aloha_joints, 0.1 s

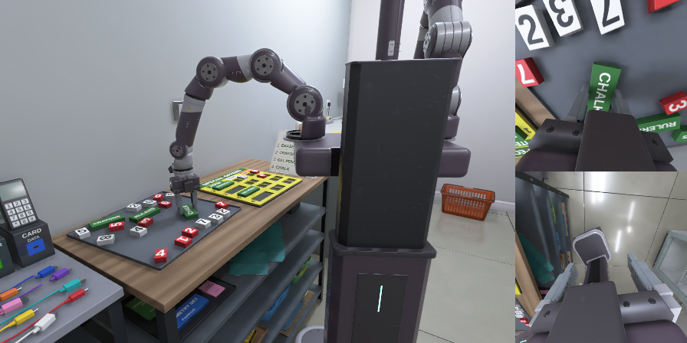R joints 10 -6 29 129 0 28 2, 292 -230 240, 0 0 -100, -21 -98 0, 94. L joints 87 47 35 76 1 21 128, 83 598 27, 1 0 -100, -59 81 0, 43. Torso joints 824. Base. Camera -842 252 457, 95 9 -30, 9 -100 -2
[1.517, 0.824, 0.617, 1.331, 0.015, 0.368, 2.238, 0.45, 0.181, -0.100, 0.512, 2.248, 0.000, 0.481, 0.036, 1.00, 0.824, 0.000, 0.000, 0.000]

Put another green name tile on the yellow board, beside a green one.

[1.501, 0.711, 0.626, 1.416, 0.002, 0.383, 2.208, 0.33, 0.184, -0.099, 0.512, 2.247, 0.001, 0.481, 0.032, 1.00, 0.824, 0.000, 0.000, 0.000]
